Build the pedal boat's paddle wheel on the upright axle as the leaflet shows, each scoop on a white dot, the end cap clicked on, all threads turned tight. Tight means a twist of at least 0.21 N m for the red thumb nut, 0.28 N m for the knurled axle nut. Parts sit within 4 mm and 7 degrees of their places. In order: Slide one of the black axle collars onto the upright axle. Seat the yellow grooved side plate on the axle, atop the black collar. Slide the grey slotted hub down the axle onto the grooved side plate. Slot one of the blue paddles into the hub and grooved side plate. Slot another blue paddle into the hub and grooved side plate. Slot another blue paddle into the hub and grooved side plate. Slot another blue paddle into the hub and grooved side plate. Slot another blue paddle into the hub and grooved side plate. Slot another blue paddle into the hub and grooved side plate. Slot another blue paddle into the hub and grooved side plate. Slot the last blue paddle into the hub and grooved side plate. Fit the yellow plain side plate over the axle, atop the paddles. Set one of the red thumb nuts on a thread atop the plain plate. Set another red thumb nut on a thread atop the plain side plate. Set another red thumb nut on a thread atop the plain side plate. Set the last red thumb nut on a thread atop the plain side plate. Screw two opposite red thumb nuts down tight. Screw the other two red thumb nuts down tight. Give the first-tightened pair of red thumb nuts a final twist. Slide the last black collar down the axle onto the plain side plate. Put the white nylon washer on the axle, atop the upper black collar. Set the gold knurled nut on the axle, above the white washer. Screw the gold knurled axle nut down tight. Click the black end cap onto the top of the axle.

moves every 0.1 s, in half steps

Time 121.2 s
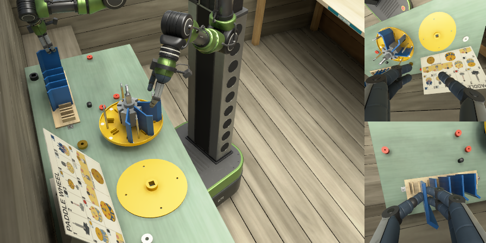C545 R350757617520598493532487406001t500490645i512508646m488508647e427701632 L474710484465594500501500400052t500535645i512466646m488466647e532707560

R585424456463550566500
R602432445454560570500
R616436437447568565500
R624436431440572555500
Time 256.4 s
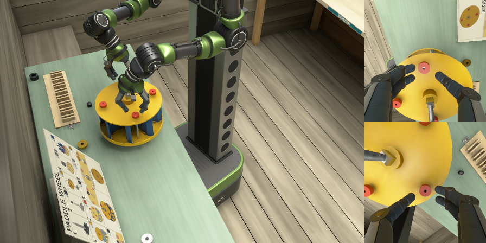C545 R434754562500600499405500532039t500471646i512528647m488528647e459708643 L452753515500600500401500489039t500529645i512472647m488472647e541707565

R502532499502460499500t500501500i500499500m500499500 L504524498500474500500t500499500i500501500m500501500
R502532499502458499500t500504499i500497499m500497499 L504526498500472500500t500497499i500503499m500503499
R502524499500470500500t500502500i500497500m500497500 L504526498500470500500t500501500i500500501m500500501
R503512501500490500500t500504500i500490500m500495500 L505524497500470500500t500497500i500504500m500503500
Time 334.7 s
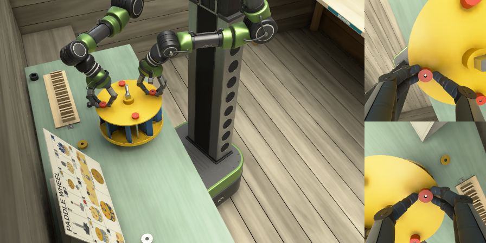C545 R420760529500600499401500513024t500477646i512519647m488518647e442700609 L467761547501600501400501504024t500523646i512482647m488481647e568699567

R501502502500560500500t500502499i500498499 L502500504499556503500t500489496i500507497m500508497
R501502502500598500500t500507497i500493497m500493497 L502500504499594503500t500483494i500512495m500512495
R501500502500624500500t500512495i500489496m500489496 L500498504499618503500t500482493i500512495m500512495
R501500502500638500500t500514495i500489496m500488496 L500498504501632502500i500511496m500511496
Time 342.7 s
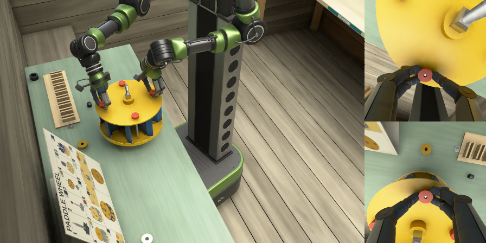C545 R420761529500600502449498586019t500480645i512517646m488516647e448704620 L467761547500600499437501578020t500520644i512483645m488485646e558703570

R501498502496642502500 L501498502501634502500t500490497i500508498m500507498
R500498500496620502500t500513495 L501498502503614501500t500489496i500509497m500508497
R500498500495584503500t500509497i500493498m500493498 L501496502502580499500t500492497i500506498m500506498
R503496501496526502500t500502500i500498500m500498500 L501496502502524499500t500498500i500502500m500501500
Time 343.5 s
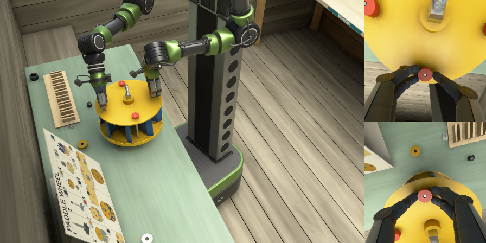C545 R420760530499600501465499594026t500477646i512520647m488519647e451706625 L467760547501600500451500587026t500523645i512479646m488481646e552705568

R502498499497352499500t500494500m500507500 L501498502500362500500
R502498499499354498500 L500498500501362502500t500501500i500498500m500495500
R502498499499360498500t500503500i500496500m500496500 L500500500499368503500t500499501i500501501m500502501
R503498501501378497500t500509500i500494500 L500500500499384503500t500497501i500504501m500504501
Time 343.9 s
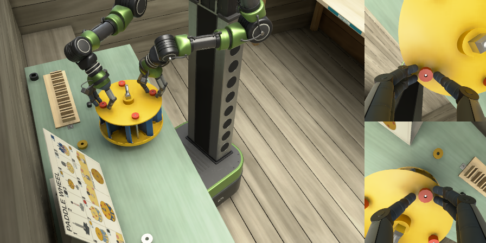C545 R420760529499600500408499538031t500474646i512522647m488522647e445702615 L467761547502600501404502528029t500524645i512478647m488479647e563701570

R501498502501402497500t500510500i500494500m500494500 L499498503497408504500t500496500i500504500m500505500
R501498502501454497500t500505500i500495500m500495500 L499498503497456504500t500495500i500505500m500504500
R501500502502510499500t500502499i500497499m500498499 L499500503499508503500t500499500i500501500
R501502502500564500500t500507497i500492497m500494498 L501500502499560503500t500494498i500505498m500505498
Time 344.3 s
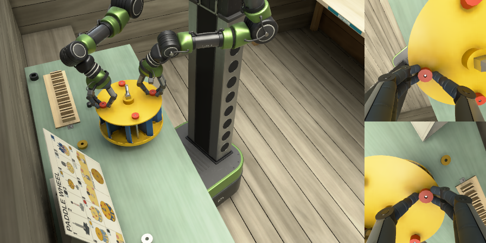C545 R420760529500600500401500517022t500479646i512518647m488519647e442700609 L467761547500600500400500507022t500522646i512482647m488483647e568699567

R501500502500600500500t500513495i500489496m500491497 L500500504499596503500t500489496i500508497m500509497
R499500503500626500500m500490496 L500500504499620503500i500508497
R499498503500640500500t500513495 L500498504501634502500t500488496i500507498m500509497
R501498502498648501500 L500498504501640502500t500488496
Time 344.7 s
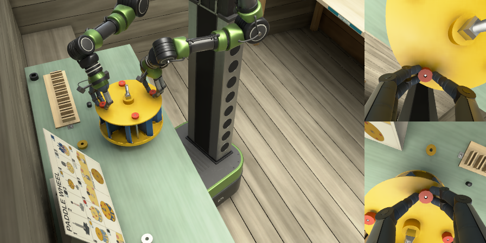C545 R420761529500600502435499576019t500480645i512517647m488517646e447703618 L467761547500600499426501567019t500520645i512484646m488485646e560702571

R501498502498648501500m500491497 L500498504503640501500t500491497i500505499m500507498
R501498502496638502500t500514495i500490496m500490497 L502498504503630501500i500505498
R501498502496616502500i500489496 L502498504502610499500t500492497
R501498502496584502500 L502498504502580499500t500491497i500507498m500508497
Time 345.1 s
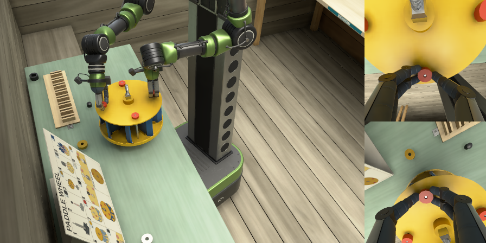C545 R420761529500600501505499600019t500481645i512517646m488517646e453706626 L467761547499600500488500599019t500520645i512484646m488484647e549705566

R503498501496548502500 L502498504500546500500
hold
Lt500490496i500507497
Lm500509497
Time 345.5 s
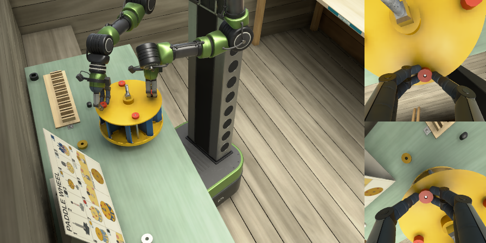C545 R420761529500600500519500598019t500481645i512517646m488517646e454706627 L467761547499600500502500600018t500519645i512484646m488484646e546706565

hold
R502498504500498500500t500511496i500492497m500492497 L503498501500498500500t500494498i500504499m500506498
R502496504500480500500t500504499i500497499m500497499 L503496501500480500500t500498499i500502499m500502499
R502496504500454500500t500499500i500501500m500501500 L501496502500454500500t500501500i500499500m500499500
R502496504500416500500t500498500i500502500m500502500 L501496502501420497500t500502500i500498500m500498500
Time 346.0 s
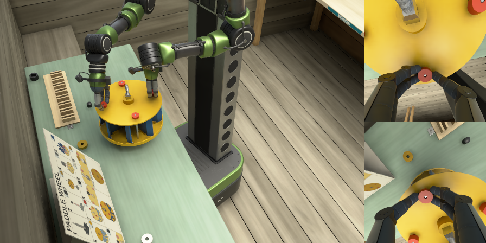C545 R420761529500600500504500600022t500479645i512518647m488518646e453706627 L467761547500600500487500599021t500521645i512483646m488483647e547706566

R504496503500384500500t500497500i500503500m500504500 L501494502502392499500t500503500i500497500m500497500
R503496501500364500500t500497500i500504500m500505500 L501496502500370500500t500504500i500496500m500496500
R502496499497352499500t500496500i500506500m500506500 L501496502500360500500t500505500i500494500m500493500
R502496499497354499500 L500498500500360500500t500503501
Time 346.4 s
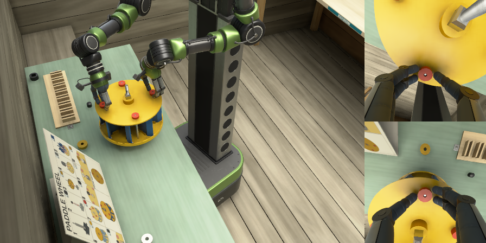C545 R420760530499600501434499575031t500475645i512523647m488523646e449704621 L467761547502600500425501566031t500526645i512478646m488477647e557703570

R500498500499358498500t500499500 L500500500499364503500t500501501
R500498500501372497500t500505500i500495500m500496500 L498500501499378503500t500492501i500504501m500505500
R501498502501392497500t500505500i500495500 L498498501498398505500t500495500i500504501m500505500
R501498502t500505500i500495500 L496496502498440505500t500499500m500505500
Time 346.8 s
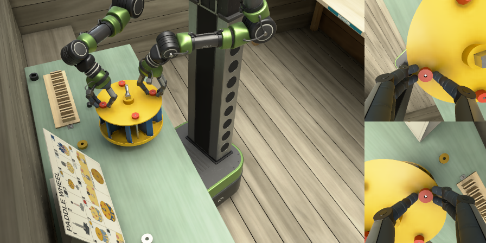C545 R420760529499600500402500521027t500477645i512521647m488522646e443700610 L467761547502600501401501511027t500523646i512478647m488479647e566700568

R501500502502492499500t500505500i500495500m500496500 L499500503499494503500i500506500m500505500
R501500502500548500500i500496500m500496500 L500500504498546501500t500494498i500503499m500503499
R500502504500592500500t500503499i500498499m500499500 L500500504498586501500t500487496i500507497m500506497
R500500504500620500500t500509497i500494498m500494498 L499498503499612503500t500482494i500510496m500510496
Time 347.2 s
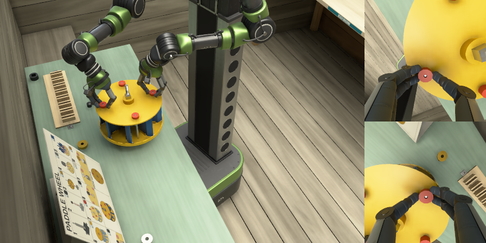C545 R420761529500600500408500539021t500480646i512518646m488520647e443701612 L467761547501600500404501529020t500520645i512484646m488483646e566700569

R499500503500638500500t500514494i500490496m500489496 L500498504501630502500t500482493m500510496
R501498502498646501500t500515494m500489496 L502498504501640502500i500509497m500511496
R501498502498650501500t500516494i500490497m500489496 L502498504503642501500
R501498502496644502500i500490497m500489496 L502496504503636501500m500512496
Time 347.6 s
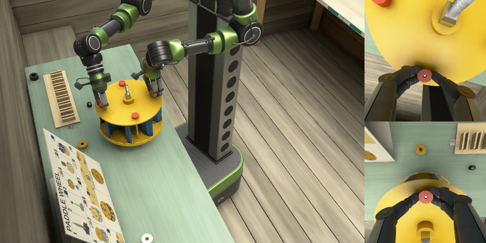C545 R420761529500600502466498594018t500481645i512516646m488518646e450705622 L467761547500600499453501588019t500519645i512484645m488483646e555704569

R501496502496624502500t500516494 L502496504503616501500
R501496502496590502500t500511496i500493498m500492498 L502496504503584501500t500489496i500507498m500508498
R503496501496532502500t500503499i500498499m500498499 L502496504502530499500t500497499i500502499m500503499
R503496501498474501500t500499500i500501500m500501500 L501494502502476499500t500501500i500499500m500499500
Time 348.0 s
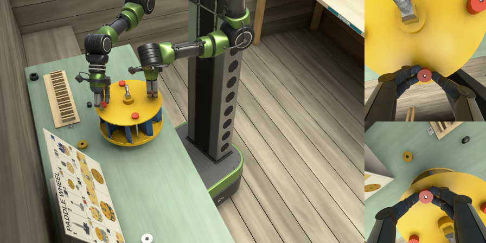C545 R420761529500600500509500600020t500481645i512517646m488518646e453706627 L467761547499600500493500600020t500520645i512483646m488482646e547706565

R504496503498420501500t500498500i500502500m500502500 L501494502499424498500t500502500i500498500m500498500
R504496503500384500500t500497500i500503500m500503500 L501494502500388500500t500503500i500497500m500497500
R503496501500362500500t500496500i500505500m500505500 L503498501500368500500t500504500i500496500m500497500
R503496501499352498500t500496500i500506500 L503498501500360500500t500503500
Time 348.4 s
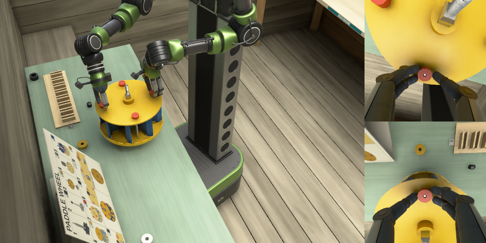C545 R420761530499600501448498586028t500476645i512521646m488522646e450705623 L467760547501600500437501578027t500523645i512480646m488478646e554704569

R500496500497354499500 L500500500501362502500i500497500
R500498500499360498500t500501500i500499500m500499500 L500500500501366502500t500499501i500500501m500501501
R500498500499376498500t500505500i500496500m500496500 L498500501499382503500t500496501i500503501m500504501
R500498500501398497500 L499498503499402503500m500505500
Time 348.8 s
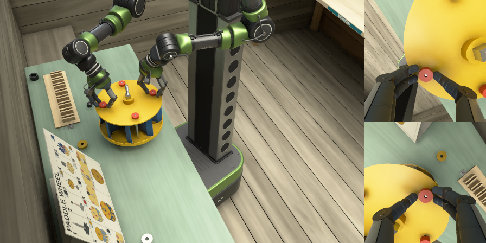C545 R420761530499600499403499525027t500477645i512521646m488521646e444701612 L467761547502600501401501515026t500523646i512480647m488479647e565700569

R501498502501446497500t500505500i500496500m500496500 L499498503497450504500t500500499i500505500m500506500
R501500502502504499500t500505500i500496500m500496500 L501500502499504503500t500496498i500502499m500502499
R502500504502560499500t500502500i500499500m500499500 L501500502499556503500t500491497i500505498m500505498
R501500502500600500500t500505498i500497499m500496499 L500500504499592503500t500485495i500509496m500509496
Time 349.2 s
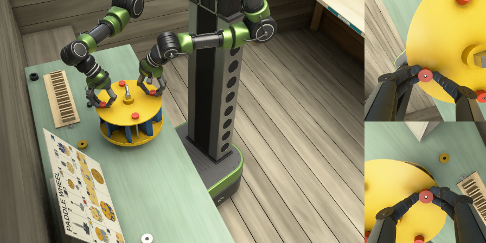C545 R420761529500600500404500528021t500480646i512518646m488519646e443700610 L467761547501600500402500518021t500521645i512483646m488483646e567700568

R501500502500624500500t500510496i500493498m500493498 L500500504499616503500t500483494i500510496m500511496
R501500502500638500500t500513495i500491497m500490497 L500498504501632502500t500483494i500510497m500511496
R501500502498646501500t500514494i500490496m500490496 L502498504501640502500i500510497
R501498502498650501500t500514494i500490496m500490496 L502498504503642501500
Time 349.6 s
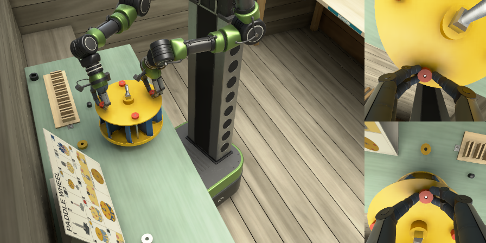C545 R420761529500600502451498587018t500482644i512517646m488517646e448704620 L467761547500600499439501579019t500520645i512484646m488483646e557703570

R501498502496640502500 L502498504503634501500
R501496502496620502500 L502498504502612499500
R503496501495588503500 L502498504502584499500
R503496501496552502500 L504498503502548499500
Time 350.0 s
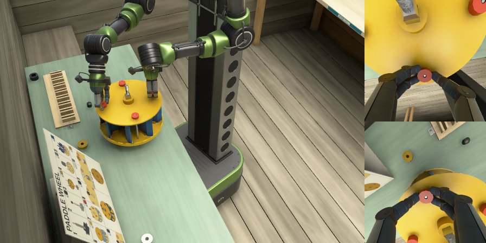C545 R420761529500600501513499599018t500482644i512517645m488517646e453706627 L467761547500600500496500600019t500520645i512484646m488483646e547706566

hold
R503496501498508501500 L504498503500508500500
hold
Rt500510497i500493498m500493498 Li500512495
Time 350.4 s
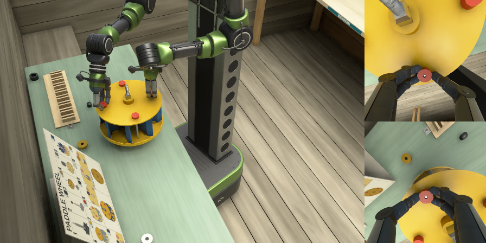C545 R420761529500600500519500598018t500482644i512517646m488517646e454706628 L467761547500600500502500600019t500519645i512483646m488483646e546706565

Rt500508497i500495498m500495498 L503498501500498500500t500487495i500510496m500511496
R504496503500482500500t500503499i500498499m500498499 L503496501500480500500t500495499i500504499m500504499
R504496503500456500500t500499500i500500499m500500499 L501496502500456500500t500501500i500499500m500499500
R504496503500418500500t500498500i500501500m500502500 L501496502500422500500t500502500i500498500m500498500
